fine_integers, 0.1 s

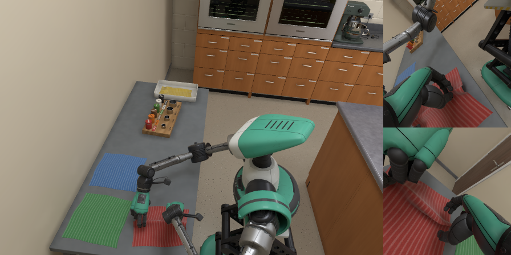R 525 110 50, 3 1 -100, 1 100 1, 50, tips 15 15 124, 24 79 126, 6 80 125, -10 40 66, -21 39 60. L 368 115 72, 0 0 -100, 0 100 0, 0, tips 16 -41 123, 23 -56 125, 7 -55 124, -10 -43 56, -22 -42 51. Base. Camera 316 847 1190, 3 -78 -62, -99 -9 7
52491,10992,4986,120,31114,207,4967,1477,1451,12434,2409,7883,12559,648,7952,12520,-990,4018,6610,-2119,3881,5965,36802,11465,7209,1,-31389,-13,0,1640,-4060,12331,2336,-5565,12502,673,-5490,12422,-989,-4252,5632,-2211,-4185,5103,0,0,0

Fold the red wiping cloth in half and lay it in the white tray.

52480,11138,5236,118,31043,139,4932,1499,1510,12455,2403,7818,12565,644,7925,12517,-1006,4025,6656,-2089,3886,5973,36739,11510,7619,-10,-31387,-22,0,1633,-4788,12115,2263,-5103,12304,619,-5139,12248,-1001,-4220,5628,-2178,-4187,5092,21,1,1
